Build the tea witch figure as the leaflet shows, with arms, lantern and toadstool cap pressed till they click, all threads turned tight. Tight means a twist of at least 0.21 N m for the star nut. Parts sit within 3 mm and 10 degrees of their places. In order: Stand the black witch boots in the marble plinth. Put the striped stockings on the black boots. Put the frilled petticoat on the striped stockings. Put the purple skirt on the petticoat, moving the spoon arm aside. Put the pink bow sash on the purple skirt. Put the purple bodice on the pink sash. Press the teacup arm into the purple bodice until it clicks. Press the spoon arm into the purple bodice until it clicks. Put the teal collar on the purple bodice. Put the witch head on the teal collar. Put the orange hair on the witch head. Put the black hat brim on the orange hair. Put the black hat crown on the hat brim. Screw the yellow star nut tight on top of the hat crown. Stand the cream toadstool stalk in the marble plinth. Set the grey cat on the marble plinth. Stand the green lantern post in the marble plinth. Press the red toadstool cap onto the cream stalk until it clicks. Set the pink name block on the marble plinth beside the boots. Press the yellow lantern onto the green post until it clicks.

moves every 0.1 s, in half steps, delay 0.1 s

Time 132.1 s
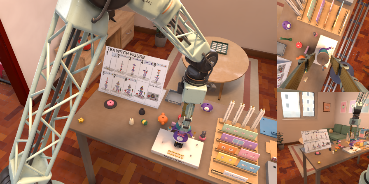C541 R560686412500600500483500401072e484525365

R472492512500518500500
R455488523500532500513
R447492532500542500500
R447502541500548500500
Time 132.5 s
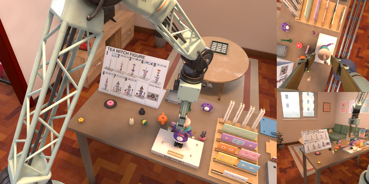C541 R555685415500600500470500405072e480523365

R454514545500550500500
R463524548501548503500
R475536552502548504500
R484546556503550502500
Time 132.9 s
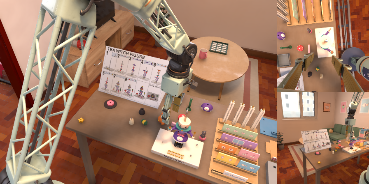C541 R545687424501600499437500422085e476523371

R492556558502550501500
R497564561502550501500
R504570565503550499500
R505570563503550499500
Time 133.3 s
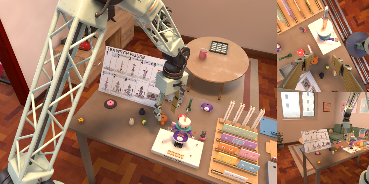C541 R542699437500600498413499452085e482530382

R505572563503550499500
R506570561505548499500
R507568560505546499500
R505556551504538498500
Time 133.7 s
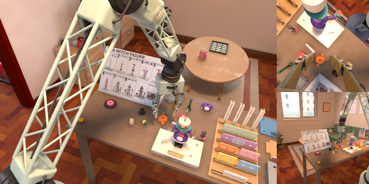C541 R543714451499600498401499488085e490541397

R503542539504528498500
R502522520504516498500
hold
R499500502
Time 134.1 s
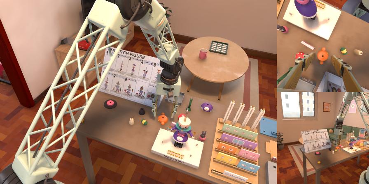C541 R544724459500600498401500510085e493548405

R500500500503500499500
hold
R501510498
R500530500
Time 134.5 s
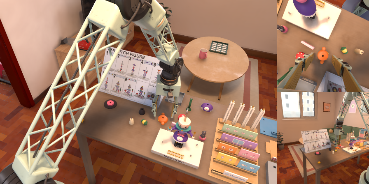C541 R544724459500600500401500511085e493548405

R500542500
R500540500
R500526500
hold
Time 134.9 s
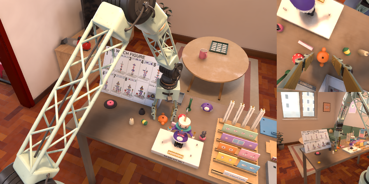C541 R544731459500600500401500511085e496552408

hold
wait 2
R500500500500500500468
hold
hold
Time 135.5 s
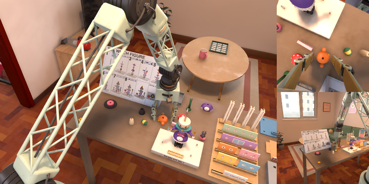C541 R544733459500600500401500511085e497553408

hold
hold
hold
hold
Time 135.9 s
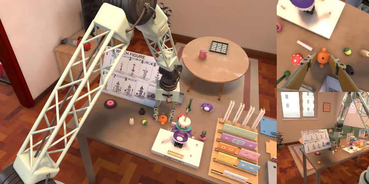C541 R544733459500600500401500511057e497553408

hold
R500488500500500500495
R501464498500498500500
R502434492500494500500
R505412487500488500500
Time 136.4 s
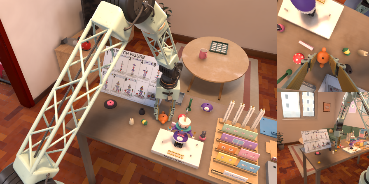C541 R544728459501600500400501509057e495551407

R507402479499482502500
R509402473499476502500
R512404468496470502500
R512406463497466501500
